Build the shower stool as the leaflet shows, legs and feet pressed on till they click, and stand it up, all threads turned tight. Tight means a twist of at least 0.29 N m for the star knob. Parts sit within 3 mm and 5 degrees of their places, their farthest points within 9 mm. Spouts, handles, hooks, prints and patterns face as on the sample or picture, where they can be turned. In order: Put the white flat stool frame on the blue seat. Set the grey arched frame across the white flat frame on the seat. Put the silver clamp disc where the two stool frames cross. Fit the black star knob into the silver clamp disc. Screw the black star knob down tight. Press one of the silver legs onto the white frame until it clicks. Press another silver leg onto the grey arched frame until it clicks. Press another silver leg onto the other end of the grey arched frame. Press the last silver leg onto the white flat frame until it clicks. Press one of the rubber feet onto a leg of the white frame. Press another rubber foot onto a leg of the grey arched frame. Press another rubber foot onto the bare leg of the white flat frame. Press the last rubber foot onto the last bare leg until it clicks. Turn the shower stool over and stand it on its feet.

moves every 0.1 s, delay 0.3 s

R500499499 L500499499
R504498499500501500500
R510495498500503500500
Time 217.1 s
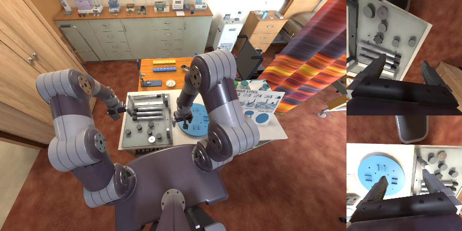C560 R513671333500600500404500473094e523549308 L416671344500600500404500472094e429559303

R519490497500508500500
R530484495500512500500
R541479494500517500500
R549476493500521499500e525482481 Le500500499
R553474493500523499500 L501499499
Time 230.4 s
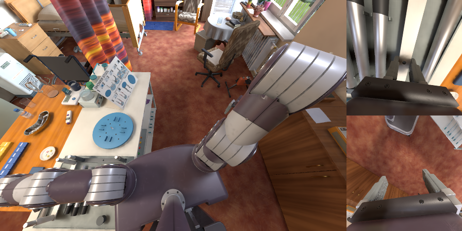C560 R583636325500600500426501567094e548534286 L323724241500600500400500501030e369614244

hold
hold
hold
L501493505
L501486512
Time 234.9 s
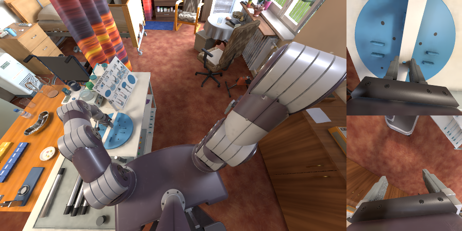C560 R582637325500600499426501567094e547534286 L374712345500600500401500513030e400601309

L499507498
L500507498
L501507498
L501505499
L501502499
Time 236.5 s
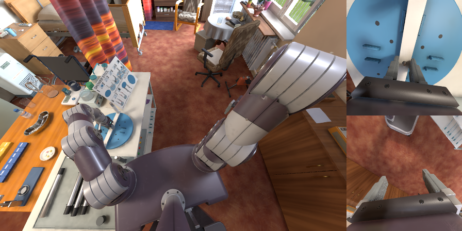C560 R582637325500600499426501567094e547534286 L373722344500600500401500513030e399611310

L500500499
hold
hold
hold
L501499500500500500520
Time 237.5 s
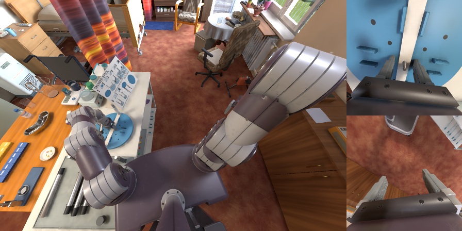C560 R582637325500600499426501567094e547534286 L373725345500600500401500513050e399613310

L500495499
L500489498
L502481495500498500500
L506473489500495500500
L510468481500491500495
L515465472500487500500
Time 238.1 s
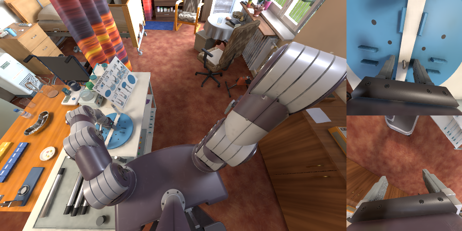C560 R582637325500600499426501567094e547534286 L373722344500600500401500513050e399608309

L520465465500483500500
L523467460499480499500
L524468457499478499500
L523470455499476499500
L519474454499475499500
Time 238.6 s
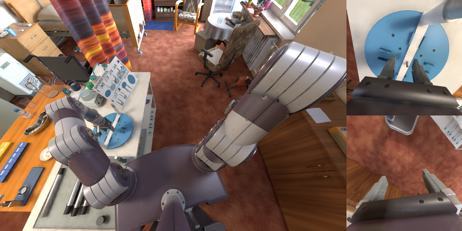C560 R582637325500600499426501567094e547534286 L380705331499600501401499489045e402584303

Re500501500 L514480452499473499500e501471477
L509487450499471499500
L504494449500469499500
L500499451500469499500
L495504456499469500500
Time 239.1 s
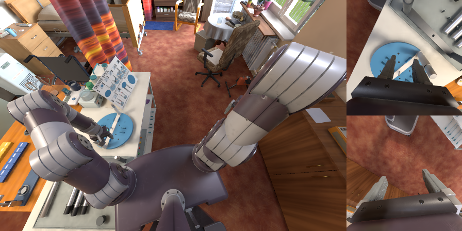C560 R582637325500600499426501567094e547535286 L390691307499600501416500445045e404566290

Re500499500 L488511465499469500500e485510479
L480519476499470500500e481519484
Re499500499 L472526487500472500500e477527490
L466533496500474500500
L469534500500479500500
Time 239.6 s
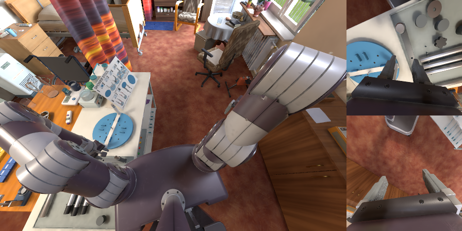C560 R582636325500600500426501567094e547534286 L388693286500600501455500411045e399566279

L477531500500485500500
L486521500500491501500
L494513500
L499506500
hold
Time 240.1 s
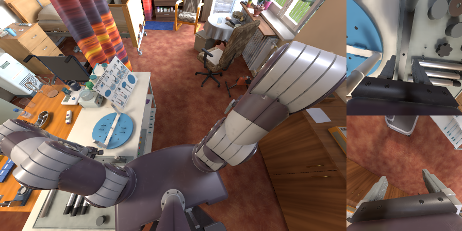C560 R582636325500600500426501567094e548534286 L374708283501600500496500400045e387582277

hold
hold
L500504500500500500494
L500510500
L499518499
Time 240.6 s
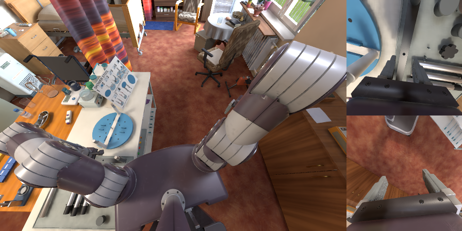C560 R582636325500600499426501567094e547534286 L372712283500600500499500400045e385586277

L499524499
L499525500
L500521500
L500517500
L500512500
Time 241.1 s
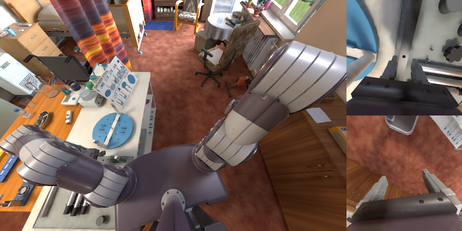C560 R582636325500600499426501567094e547534286 L372721283500600500499500400039e383596278

L501506499
L501502499
hold
hold
L500499500500500500461
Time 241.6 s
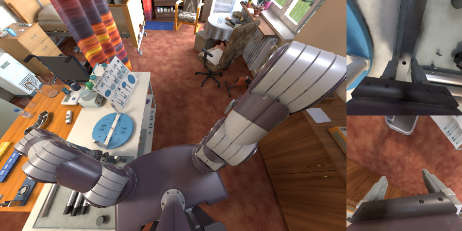C560 R582636325500600499426501567094e547534286 L372728283500600500499500400039e382602279

hold
hold
hold
hold
hold
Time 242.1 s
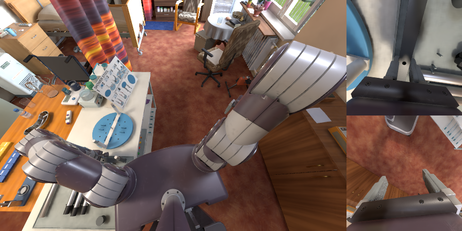C560 R582636325500600499426501567094e547534286 L371729283500600500499500400030e382602279

hold
L501495499
L501490499
L501481500
L501475500
L501474500
L501479499
L501488499
L500494499
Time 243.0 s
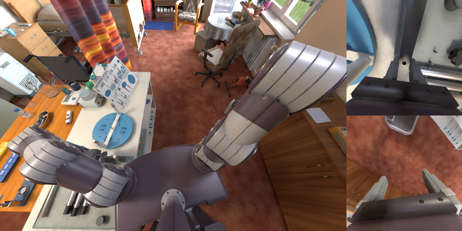C560 R582636325500600499426501567094e547534286 L372721283500600500499500400030e384593278

hold
L500498500
hold
hold
L504493499
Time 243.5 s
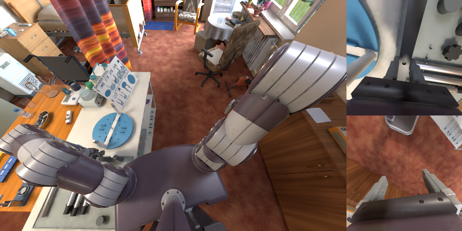C560 R582636325500600499426501567094e547534286 L372716283500600500499500400030e384590278

L507486499
L513474498500499500500
L520463498
L524455498500499500500
L526451498
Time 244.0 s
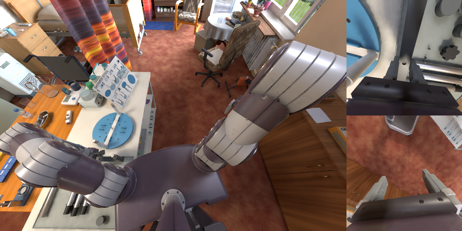C560 R583636325500600499426501567094e548534286 L375710283500600500500500400030e387584277

L526451501
L524456506499501499500
L519466517500504499500
L514476530500507499500
L508487544500510499500
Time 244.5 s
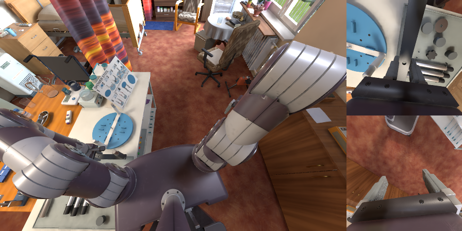C560 R582636325500600499426501567094e547534286 L386688284499600500501500400030e398565275

L502496554500511500500
L497503557501509500500
L491508555502505500500
L485513551
L480517548
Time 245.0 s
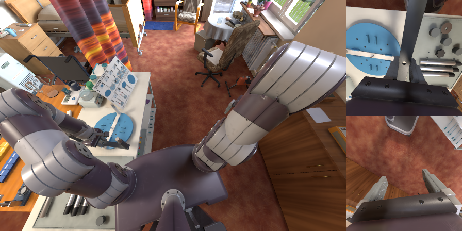C560 R582636325500600500426501567094e547534286 L390681307500600499484499401030e410559287

L476521548501498501500
L475524546501497501500
L478525540501498501500
L481526533502498501500
L487528522502498501500
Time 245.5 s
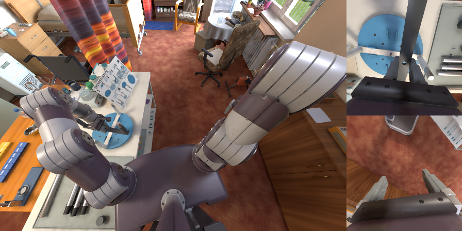C560 R582636325500600500426501567094e547534286 L381690331500600499485499401030e406573299

L493529512
L497526506
L499521501
L500515500
L500508500
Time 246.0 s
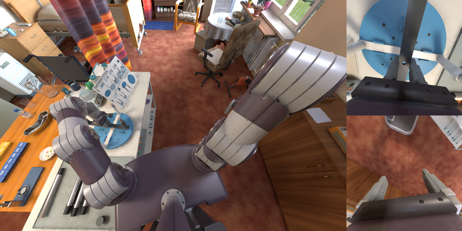C560 R582636325500600499426501567094e547534285 L373706344500600500488500401030e401594308

hold
hold
hold
L501500499
L501502499
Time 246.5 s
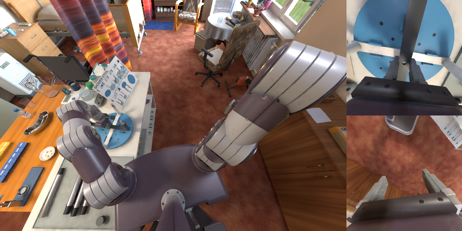C560 R582636325500600499426501567094e547534285 L373712344500600500488500401030e400601309

L501505500
L500507500
L500508500
L500508500
L501507499
L501505499
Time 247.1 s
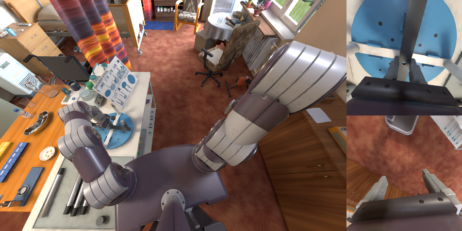C560 R582636325500600499426501567094e547534285 L373715344500600500488500401030e400603309

L501502499
L501500499
hold
hold
L500500499
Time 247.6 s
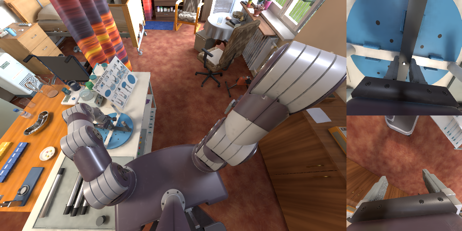C560 R582636325500600499426501567094e547534285 L373719345500600500488500401030e400607309

L500503499
L500505499
L501507499
L501506499
L501504499
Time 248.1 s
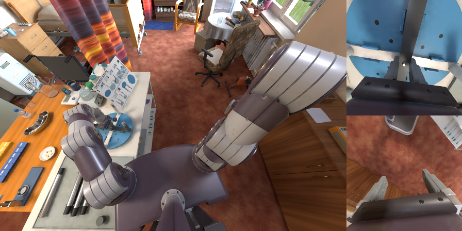C560 R582636325500600499426501567094e547534285 L373721345500600500487500401030e400609309

L500501499
hold
hold
hold
L500501499500500500520
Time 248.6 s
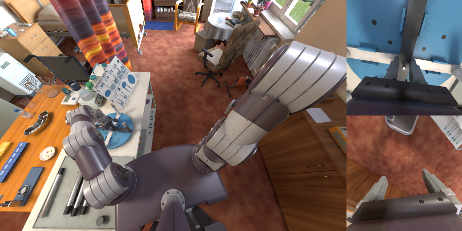C560 R582636325500600499426501567094e547534286 L373724345500600500487500401030e400612310

hold
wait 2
L501500498
L501499498
L501494498
L500487498
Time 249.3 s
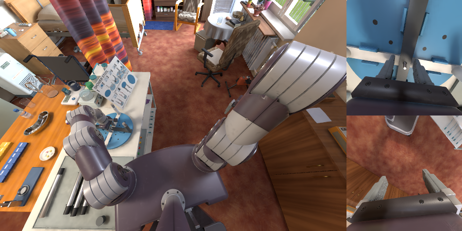C560 R582636325500600499426501567094e547534286 L373723345500600500488500401049e400612310

L502477494500501500500
L505468487500503500500
L508461478500507500524
L513458468500510500500
L517459460499511500500
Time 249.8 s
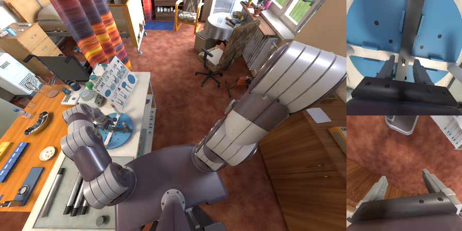C560 R582636325500600499426501567094e547534285 L374718344500600500487500401050e400606309

L519462455499512500500
L520468452499512499500
L522477448499512499500
L522487446499510499500
L523494444499509500500
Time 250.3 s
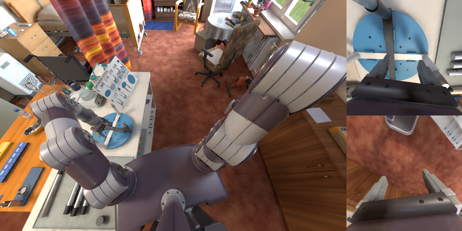C560 R582636325500600499426501567094e547534286 L381697327499600501470501405074e403579300

L524498443499508500500
L525499441499506499500
Re500499500 L525502441499504499500e500495471
L524505442e494501472
L524511443500499500500
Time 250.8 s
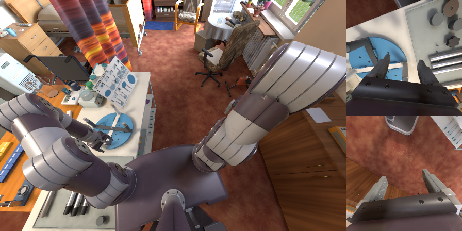C560 R582636325500600499426501567094e547534286 L394690295499600501451501413074e406564283

L522519446499496500500
L520527449498493500500
L519532453499490500500
L517532461499489500500
L513529471499490500500
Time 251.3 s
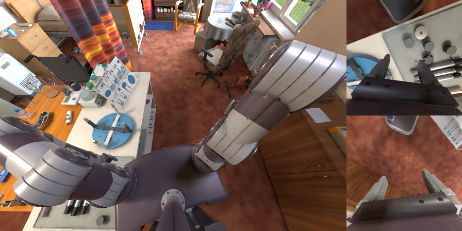C560 R582637325500600499426500567094e547534287 L405696268500600501452501412074e400569270

L508522481499493500500
L504514491
L502507497
hold
hold
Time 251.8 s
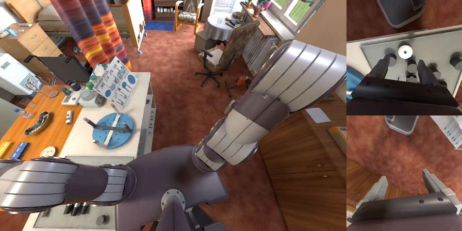C560 R582636325500600500426500567094e548534287 L413711250500600501467501406074e390588251

L500500500
hold
hold
hold
hold
hold
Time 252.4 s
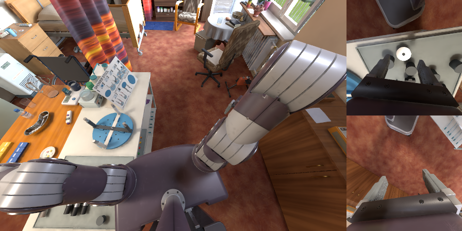C560 R582637325500600500426501567094e547534287 L414713249500600500467500405074e390590250

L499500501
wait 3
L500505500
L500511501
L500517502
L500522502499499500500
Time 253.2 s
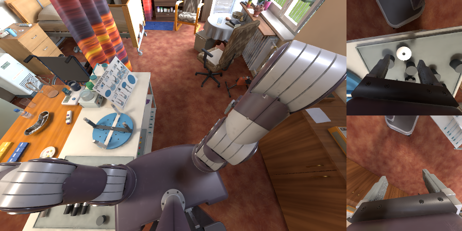C560 R582637325500600500426501567094e547534287 L413714250500600500467500405074e389592250

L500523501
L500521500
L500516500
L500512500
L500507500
